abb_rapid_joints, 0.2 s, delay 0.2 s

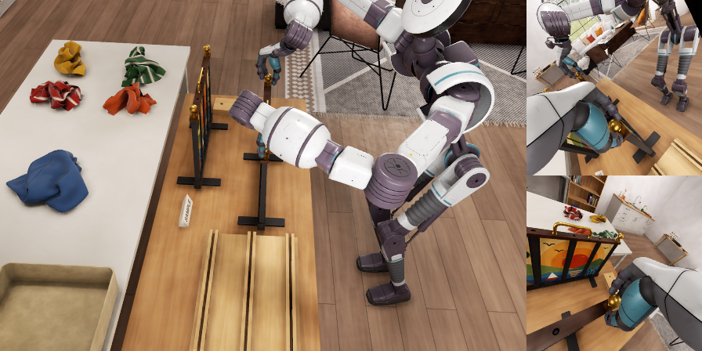R joints 144 48 -110 126 77 -105 130, 622 -219 392, 0 0 -100, 54 -84 0, 36, tips 21 30 153, 34 86 155, 9 86 154. L joints 118 51 -82 90 126 -90 -74, 691 215 393, 0 2 -100, 44 90 2, 23, tips 21 -35 153, 34 -81 155, 9 -77 155. Torso joints 438. Base. Camera 885 1494 1453, -11 -73 -67, -99 11 4
T_ROB_R: MoveAbsJ [143.7,47.7,-110.0,126.0,76.8,-104.6,130.3], vmax, fine, tool0;
T_ROB_R: g_MoveTo 35.9;
T_ROB_R: Set_thumb [21.3,29.7,153.3];
T_ROB_R: Set_index [33.6,86.0,154.6];
T_ROB_R: Set_middle [9.5,85.9,153.9];
T_ROB_L: MoveAbsJ [118.1,50.6,-81.9,90.5,125.7,-89.5,-73.6], vmax, fine, tool0;
T_ROB_L: g_MoveTo 23.3;
T_ROB_L: Set_thumb [20.6,-35.2,153.4];
T_ROB_L: Set_index [34.4,-80.7,155.4];
T_ROB_L: Set_middle [8.9,-77.1,154.6];
Set_torso [438.0];
Set_base [0.0,0.0,0.0];

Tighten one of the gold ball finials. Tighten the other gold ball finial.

T_ROB_R: MoveAbsJ [143.3,47.6,-110.3,126.0,76.5,-104.4,130.5], vmax, fine, tool0;
T_ROB_R: g_MoveTo 35.7;
T_ROB_R: Set_thumb [21.1,29.3,153.5];
T_ROB_R: Set_index [33.7,85.9,154.6];
T_ROB_R: Set_middle [9.4,85.6,153.9];
T_ROB_L: MoveAbsJ [120.3,61.2,-85.1,105.4,110.4,-64.2,-28.6], vmax, fine, tool0;
T_ROB_L: g_MoveTo 34.5;
T_ROB_L: Set_thumb [21.1,-30.6,153.1];
T_ROB_L: Set_index [33.4,-86.0,154.7];
T_ROB_L: Set_middle [8.9,-85.1,154.8];
Set_torso [440.8];
Set_base [0.0,-0.1,0.0];
